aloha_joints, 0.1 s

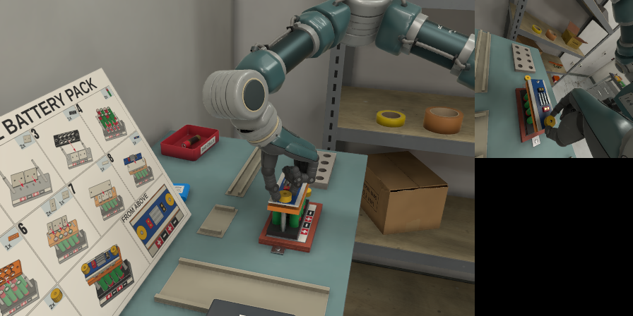R joints 109 14 -111 90 122 -110 -159, 450 -40 104, 0 -1 -100, -66 -75 1, 9, tips 15 29 124, 15 63 126, 7 43 74, -10 40 66, -21 39 60. Torso joints 627. Base. Camera 289 666 517, 30 -85 -44, -94 -33 0
[1.899, 0.251, -1.940, 1.570, 2.123, -1.919, -2.770, 0.10, 0.015, 0.029, 0.124, 0.015, 0.063, 0.126, 0.007, 0.043, 0.074, -0.010, 0.040, 0.066, -0.021, 0.039, 0.060, 0.627, 0.000, 0.000, 0.000]

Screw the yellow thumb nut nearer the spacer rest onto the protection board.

[1.888, 0.300, -1.958, 1.505, 2.284, -1.838, -2.481, 0.00, 0.017, 0.043, 0.120, 0.018, 0.047, 0.120, 0.007, 0.043, 0.071, -0.010, 0.040, 0.063, -0.020, 0.039, 0.058, 0.628, 0.000, 0.000, 0.000]
